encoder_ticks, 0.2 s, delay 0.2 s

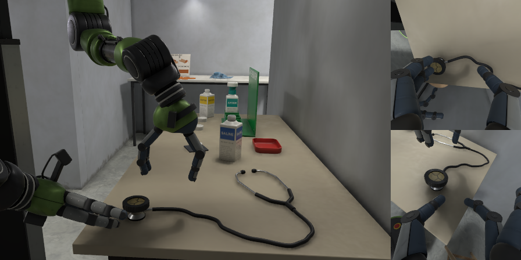R joints 17 -8 67 53 -86 -31, 415 -118 44, 63 63 -45, 77 -56 31, 75, tips 0 -29 145, 12 103 128, -12 23 147. L joints -31 4 83 -25 -63 -126, 470 16 92, -10 -6 -99, 96 25 -11, 83, tips 0 51 146, 12 -50 147, -12 -50 147. Torso joints 811. Base. Camera 764 -541 344, -38 89 -25, 92 39 1
2242,1955,2812,2653,1065,1693,75,0,-29,145,12,103,128,-12,23,147,1692,2090,2990,1762,1332,611,83,0,51,146,12,-50,147,-12,-50,147,811,0,0,2048

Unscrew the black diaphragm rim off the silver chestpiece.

2218,1895,2749,2835,1152,1549,75,0,-29,146,12,103,128,-12,23,147,1613,2020,3060,1940,1500,182,84,0,51,146,12,-50,147,-12,-50,147,811,0,0,2048
